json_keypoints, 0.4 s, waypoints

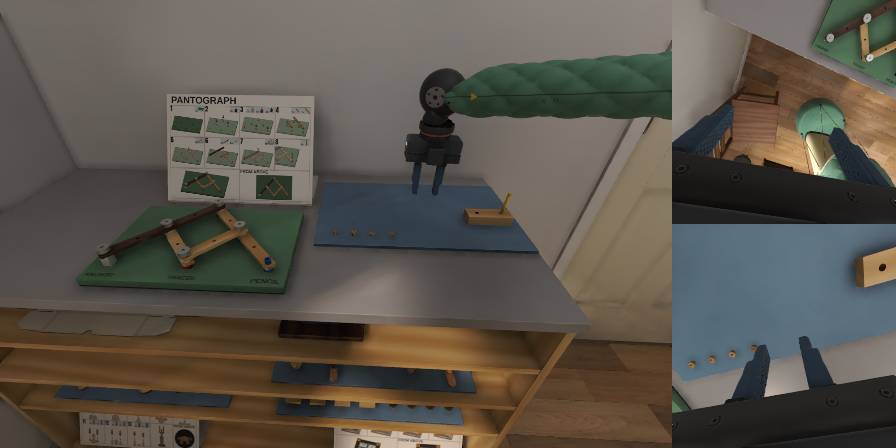R 767 -287 122, 0 0 -100, -21 -98 0, 35. L 548 542 485, 0 0 -100, 0 -100 0, 110. Base. Head -6 34. Camera 148 -8 466, 82 -9 -57, -11 -99 0
{"right": {"points": [767.2, -287.2, 242.2, 773.2, -260.0, 122.3, 761.4, -313.9, 122.1]}, "left": {"points": [548.1, 541.9, 605.2, 548.0, 476.8, 485.2, 547.9, 606.8, 485.1]}, "base": [0.0, 0.0, 0.000], "head": [-0.113, 0.594]}

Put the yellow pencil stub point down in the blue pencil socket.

{"right": {"points": [772.4, -443.3, 242.5, 778.3, -416.5, 122.5, 766.5, -470.4, 122.5]}, "left": {"points": [548.2, 542.0, 605.4, 548.0, 476.9, 485.5, 547.9, 606.9, 485.3]}}
